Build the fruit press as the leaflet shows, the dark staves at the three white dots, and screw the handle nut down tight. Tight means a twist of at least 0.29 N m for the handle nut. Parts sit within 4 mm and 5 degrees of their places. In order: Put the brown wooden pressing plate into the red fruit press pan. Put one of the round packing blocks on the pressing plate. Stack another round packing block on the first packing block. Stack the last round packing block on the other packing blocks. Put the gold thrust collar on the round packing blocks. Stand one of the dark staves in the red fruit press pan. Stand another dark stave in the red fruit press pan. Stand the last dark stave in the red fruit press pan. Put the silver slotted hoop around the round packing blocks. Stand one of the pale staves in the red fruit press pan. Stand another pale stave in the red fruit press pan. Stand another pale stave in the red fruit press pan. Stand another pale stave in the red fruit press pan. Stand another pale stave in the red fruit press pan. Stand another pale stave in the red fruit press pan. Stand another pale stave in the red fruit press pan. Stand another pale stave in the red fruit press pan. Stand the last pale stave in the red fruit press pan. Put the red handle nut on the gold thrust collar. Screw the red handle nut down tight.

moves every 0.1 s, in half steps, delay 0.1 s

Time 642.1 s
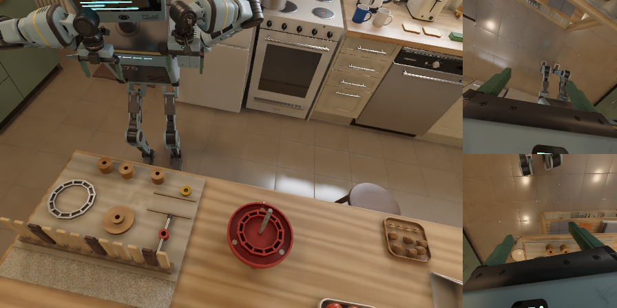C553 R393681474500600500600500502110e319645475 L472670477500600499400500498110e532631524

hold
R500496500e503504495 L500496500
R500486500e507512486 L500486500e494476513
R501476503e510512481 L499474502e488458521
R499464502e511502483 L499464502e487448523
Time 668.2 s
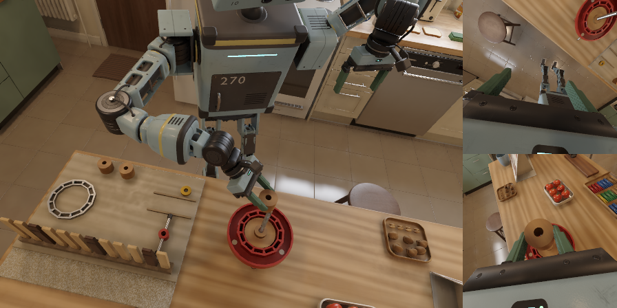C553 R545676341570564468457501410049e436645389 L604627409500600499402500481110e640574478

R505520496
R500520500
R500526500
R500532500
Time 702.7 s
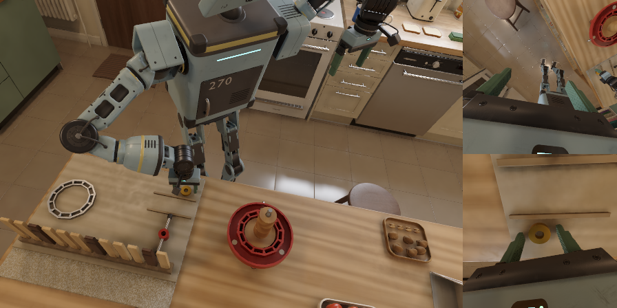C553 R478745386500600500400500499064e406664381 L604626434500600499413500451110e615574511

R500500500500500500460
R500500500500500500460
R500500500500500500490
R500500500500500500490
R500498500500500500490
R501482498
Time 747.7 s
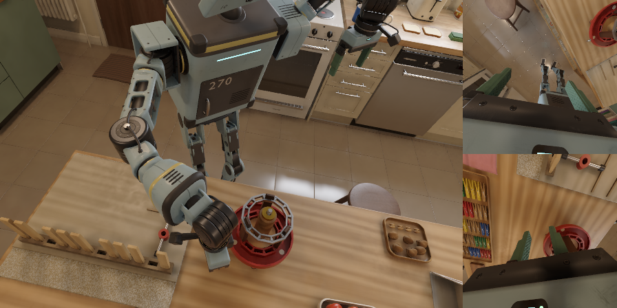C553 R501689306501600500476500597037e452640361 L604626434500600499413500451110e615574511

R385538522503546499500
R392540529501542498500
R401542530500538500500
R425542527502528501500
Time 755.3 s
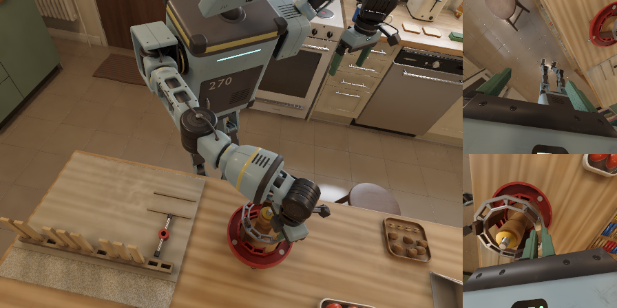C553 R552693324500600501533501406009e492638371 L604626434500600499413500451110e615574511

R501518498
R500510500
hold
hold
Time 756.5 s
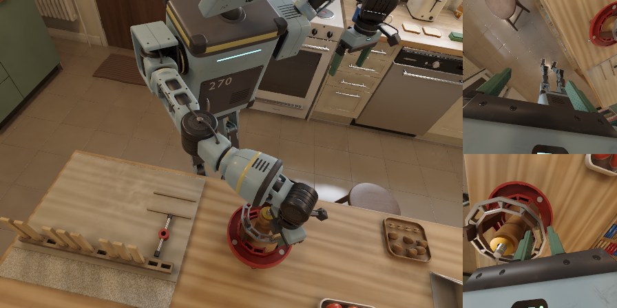C553 R553696324500600500533500406030e492640371 L604626434500600499413500451110e615574511

R462462499500504500500
R428472496500510500500
R399484493500514500500
R380494493500518500500
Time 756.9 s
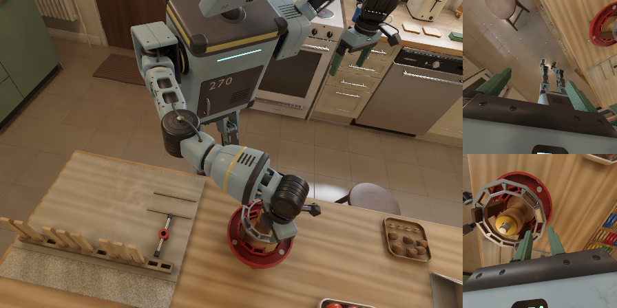C553 R542688323500600499529500404030e481636366 L604626434500600499413500451110e615574511

R373500493503520499500
R370504493503518499500
R369508495502518501500
R369510495502518501500
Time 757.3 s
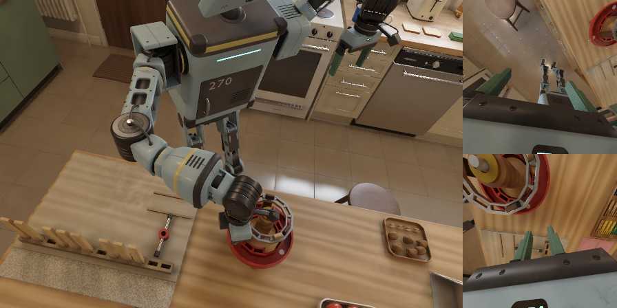C553 R515688321500600500516500401030e453636361 L604626434500600499413500451110e615574511

R372512494502518501500
R370516493500518500500
R372518494500518500500
R372520494503520499500
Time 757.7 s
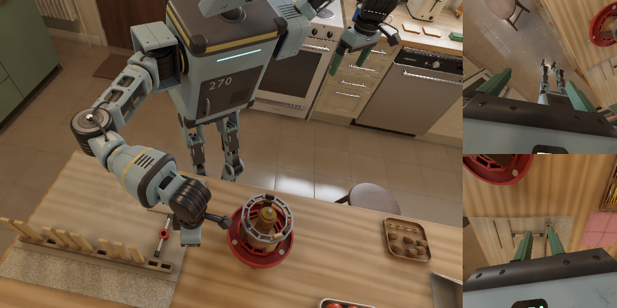C553 R487691319500600499502499400030e429638365 L604626434500600499413500451110e615574511

R373522493503520499500
R376528492500518500500
R382534494500516500500e434502542
R400538496500514500500
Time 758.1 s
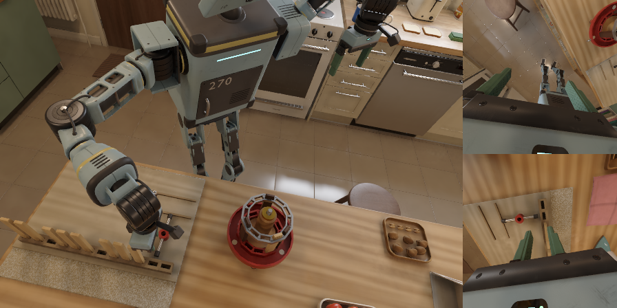C553 R460697318501600500488500401030e410640373 L604626434500600499413500451110e615574511

R437540497500510500500
R469540499
R489540498
R498530499
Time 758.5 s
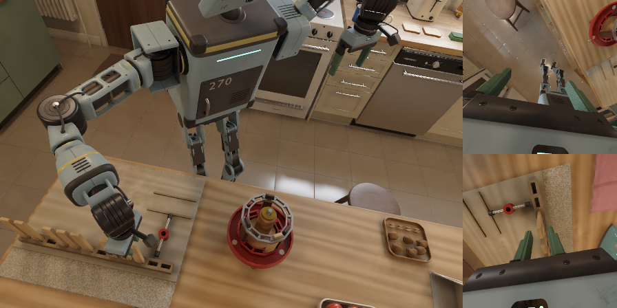C553 R448705317501600500482501402030e403642379 L604626434500600499413500451110e615574511

R502516501
hold
hold
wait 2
R500500500500500500470
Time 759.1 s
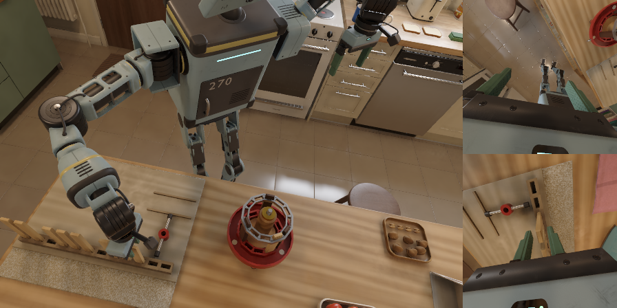C553 R448708317501600500482500402030e403643378 L604626434500600499413500451110e615574511

hold
hold
hold
hold
hold
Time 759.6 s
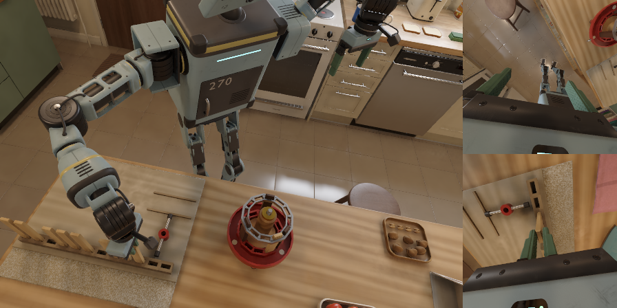C553 R448708317501600500482500402010e403643378 L604626434500600499413500451110e615574511

hold
hold
R500490500
R500472500
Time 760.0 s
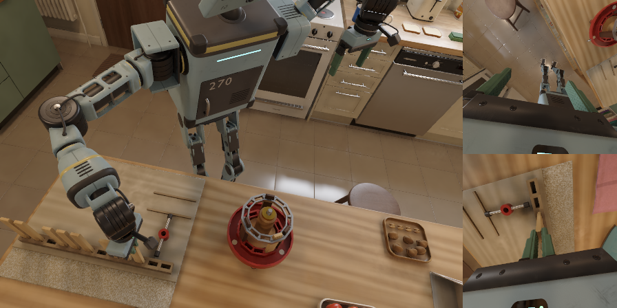C553 R448708317501600500482500402009e403643378 L604626434500600499413500451110e615574511

R503454502
R509446508
R523440515502506501500
R551430522502516501500
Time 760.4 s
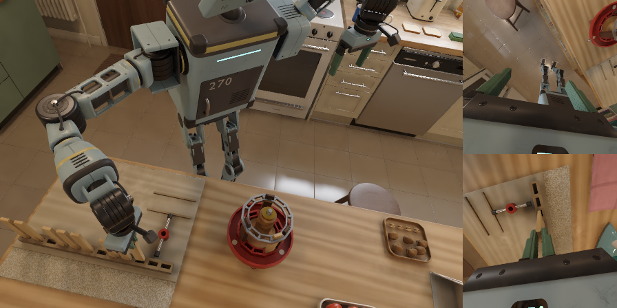C553 R449698318501600500481500402009e402641379 L604626434500600499413500451110e615574511

R573422524500528500500
R588422523500536500500e539472473
R597426521500538500500
R600430519500538500500
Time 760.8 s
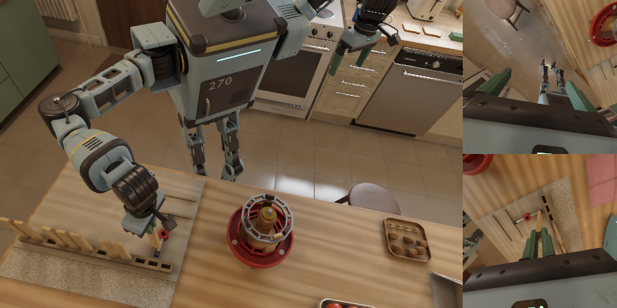C553 R465682323501600500460500408009e407636376 L604626434500600499413500451110e615574511

R602436517502540501500
R604434514500542500500
R607438516500542500500
R608442514500542500500
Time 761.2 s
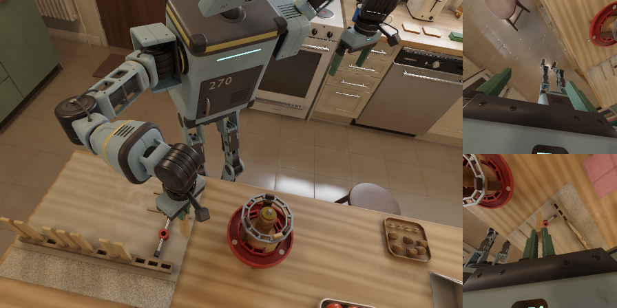C553 R487668327500600500435500424009e422631368 L604626434500600499413500451110e615573511

R608444514500542500500e590462480
R611446514498542499500e595458486
R609450512498544499500
R614450513500544500500e608452504
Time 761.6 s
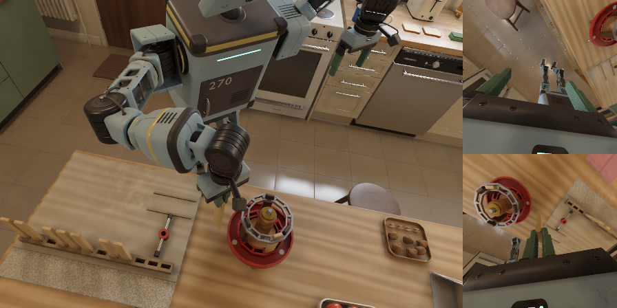C553 R511656330500600500414500448009e442623364 L604626434500600499413500451110e615574511

R615456511500544500500e614450513
R618460511498546499500
R613468510498546499500
R606478510498544499500
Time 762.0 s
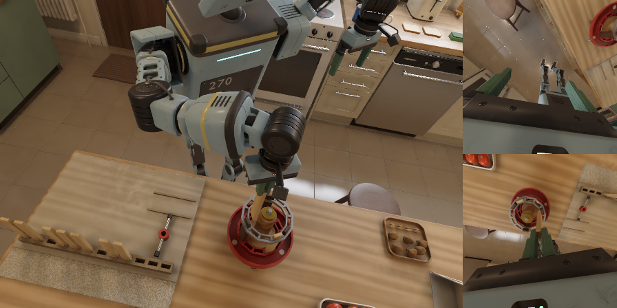C553 R536646333500600500402500480009e467614366 L604626434500600499413500451110e615574511

R597488509498540499500
R579504507500532500500
R564518504500526500500
R554526502498522499500
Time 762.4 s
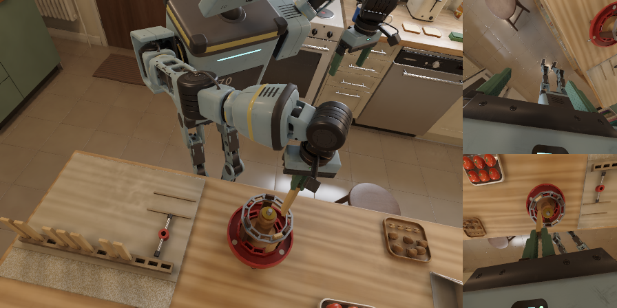C553 R555645336500600501400500508009e492612376 L604626434500600499413500451110e615573511

R542530502498516499500
R523536501
R509532501
R501516498500500500500
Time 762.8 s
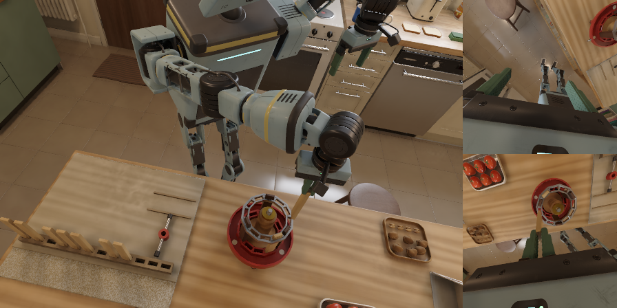C553 R563652336500600500401500517009e504616382 L604626434500600499413500451110e615574511

hold
hold
hold
hold
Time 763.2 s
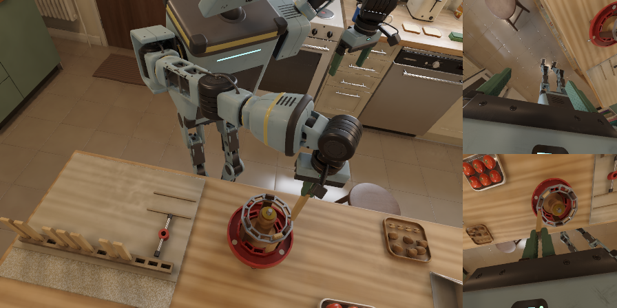C553 R563653336500600500401500517009e504617382 L604626434500600499413500451110e615574511

hold
R500514500
R500530500
R501534498
R501528498
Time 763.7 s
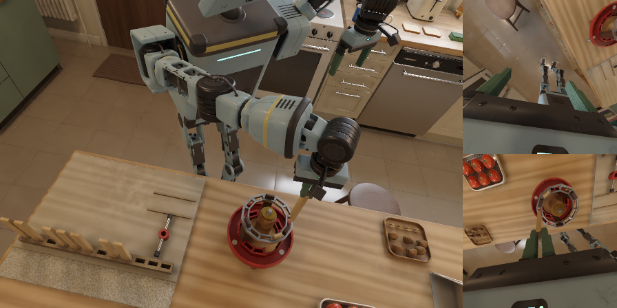C553 R563656336500600500401500517009e502618380 L604626434500600499413500451110e615574511

R500522500
R500522500500502500500
R500528500
R500538500
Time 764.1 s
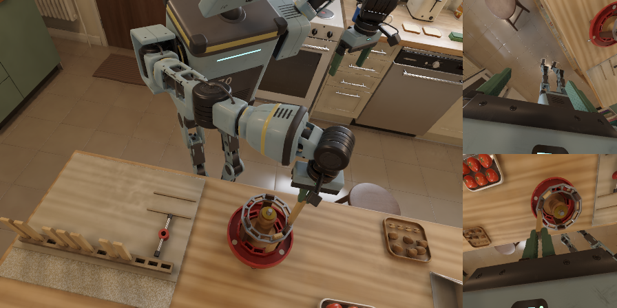C553 R563662336500600500402500518009e500621378 L604626434500600499413500451110e615574511

R500554500
R500568500
R500574500
R500574500
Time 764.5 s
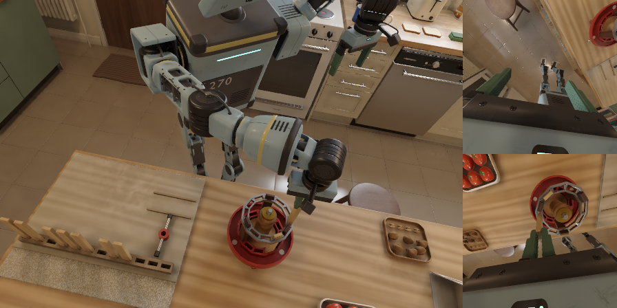C553 R563673336500600500402500518009e497626375 L604626434500600499413500451110e615574511

R500568500
R500558500
R500542500
R500532500
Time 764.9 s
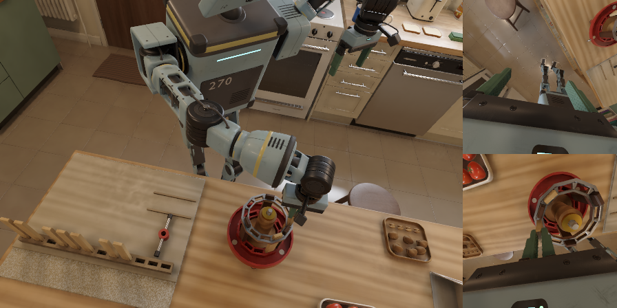C553 R563688336500600500402500518009e496634373 L604626434500600499413500451110e615574511

R500528500
R500532500
R500528500
R501520498
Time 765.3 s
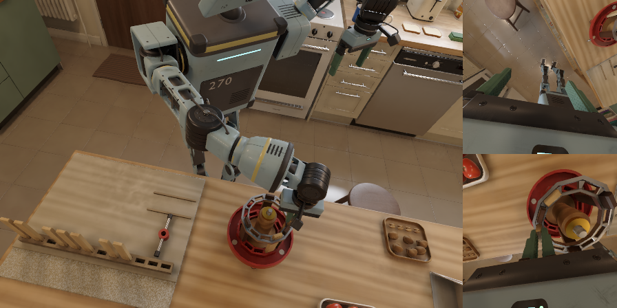C553 R563695336500600500402500518009e496637373 L604626434500600499413500451110e615574511

hold
hold
hold
hold
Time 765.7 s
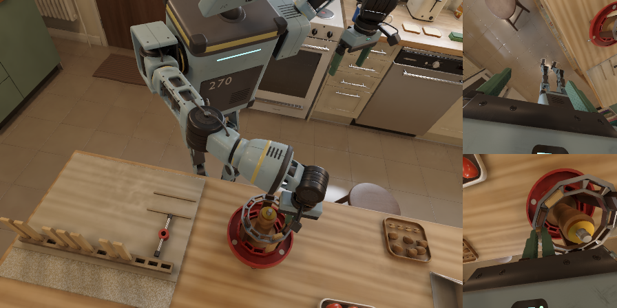C553 R563697336500600500402500518009e496638373 L604626434500600499413500451110e615574511

R500504500500500500521
hold
R500504500
hold
R500486500
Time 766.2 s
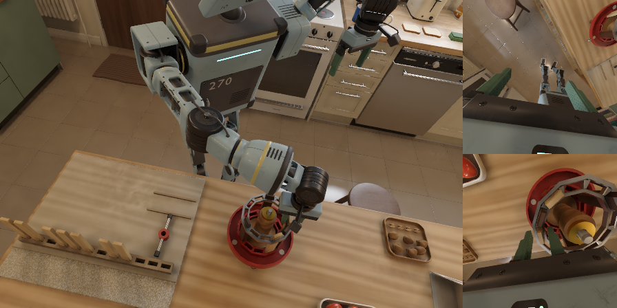C553 R563697336500600500402500518030e496639373 L604627434500600499413500451110e615574511

R500466500
R491436499500498500500
R473408497500494500500
R444402494500482500500
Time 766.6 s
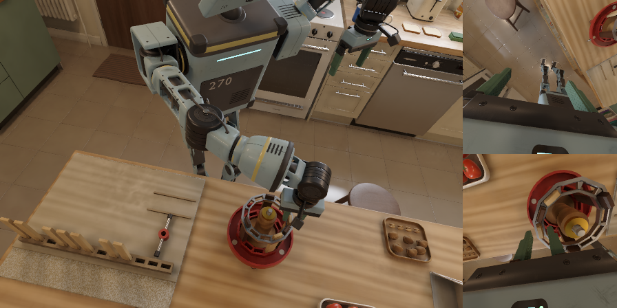C553 R563690336500600500402500517030e495635372 L604626434500600499413500451110e615574511

R411420489500468500500
R387450485502458501500
R374472484503454499500
R370490486503452499500
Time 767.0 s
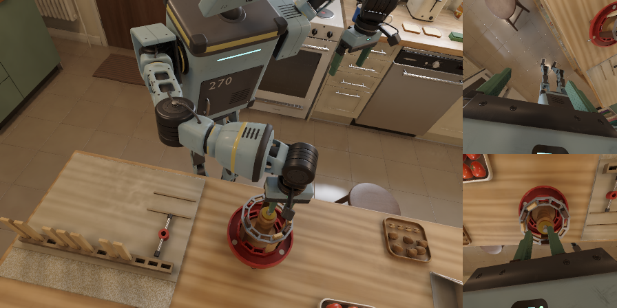C553 R545673334500600499400500496030e476626365 L604626434500600499413500451110e615574511

R368502485502452501500e374500491
R368512485501454503500
R368520485500454500500
R371526484502454501500
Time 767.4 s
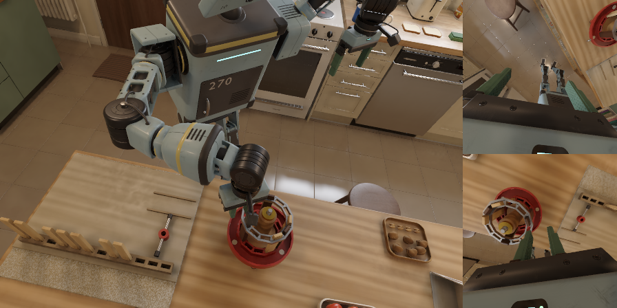C553 R517672330500600500407500462030e448626363 L604626434500600499413500451110e615574511

R371530484502456501500
R376532485500456500500
R373536485500456500500
R377538486500456500500
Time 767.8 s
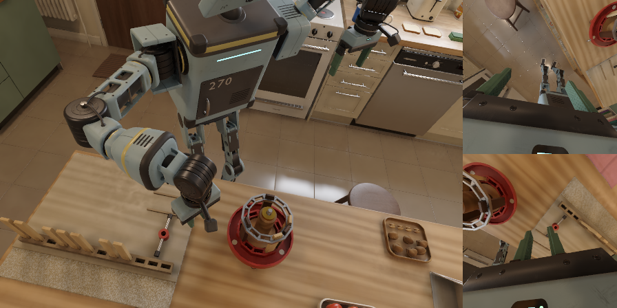C553 R490678326501600500425500434030e425631367 L604626434500600499413500451110e615574511

R377542486501456503500e426516540
R377546486501456503500e431514543
R378550484500456500500e435516543
R383556485500456500500
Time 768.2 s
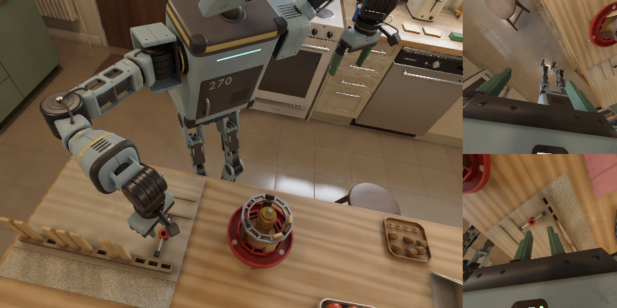C553 R463687323500600500451500413030e407635375 L604626434500600499413500451110e615573511

R391558488500456500500
R412554487500466500500
R444552494499482502500
R473546497
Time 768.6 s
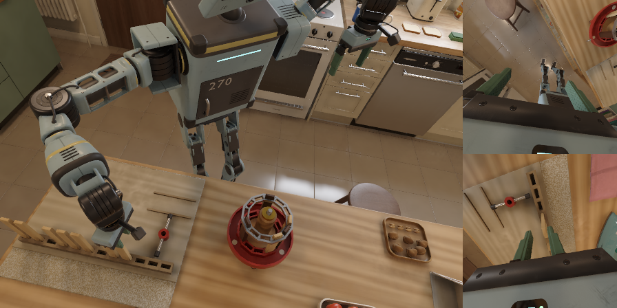C553 R440699320501600501479501402030e398639383 L603626434500600499413500451110e615574511

R491540499
R498530499500500500500
hold
hold
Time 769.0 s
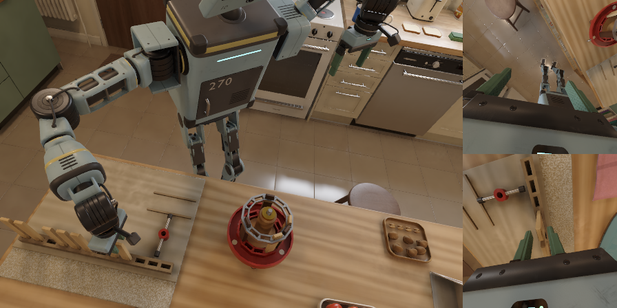C553 R437708319500600500481500402030e397641383 L604626434500600499413500451110e615574511

hold
hold
hold
R500500500500500500470
hold
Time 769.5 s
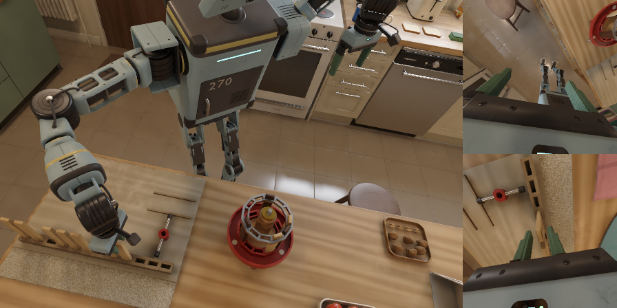C553 R437708319500600500481500402030e397641383 L604626434500600499413500451110e615574511

hold
hold
hold
hold
R500488500
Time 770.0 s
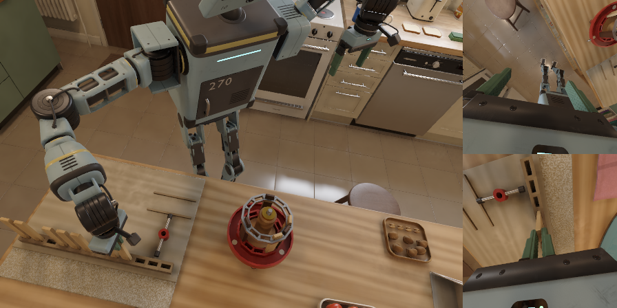C553 R437708319500600500481500402009e397641383 L604626434500600499413500451110e615574511

R500468500
R505456503
R512456508
R536454512
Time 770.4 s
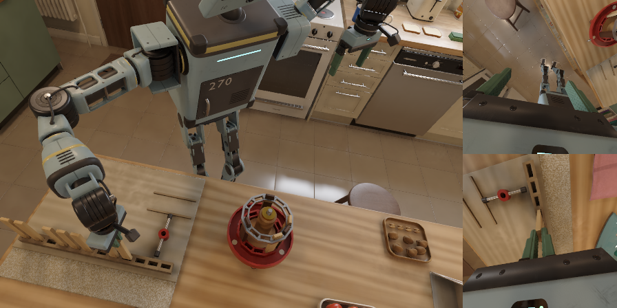C553 R438702320500600500481500402009e396640384 L604626434500600499413500451110e615574511

R567446515
R593440511e534478470
R607438509
R614438506
